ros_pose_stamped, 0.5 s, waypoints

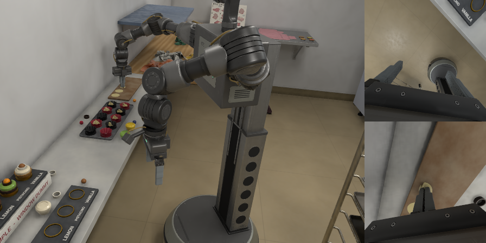R 400 -676 875, 0 0 -100, -99 -17 0, 2. L 473 442 1045, 0 0 -100, 0 -100 0, 110. Base. Camera 673 1217 1644, -30 -83 -47, -95 31 6
right_pose: {position: {x: 0.4002, y: -0.6764, z: 0.8753}, orientation: {x: -0.765, y: 0.644, z: 0.000, w: 0.001}}
right_gripper: {position: 0.0018}
left_pose: {position: {x: 0.4733, y: 0.4419, z: 1.0453}, orientation: {x: 1.000, y: 0.000, z: 0.000, w: 0.000}}
left_gripper: {position: 0.1100}
base: {forward: 0.0000, left: 0.0000, turn_left: 0.000}

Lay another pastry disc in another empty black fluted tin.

right_pose: {position: {x: 0.4160, y: -0.6390, z: 0.9170}, orientation: {x: -0.766, y: 0.643, z: 0.000, w: 0.001}}
right_gripper: {position: 0.0044}
left_pose: {position: {x: 0.4737, y: 0.4415, z: 1.0455}, orientation: {x: 1.000, y: 0.000, z: 0.000, w: 0.000}}
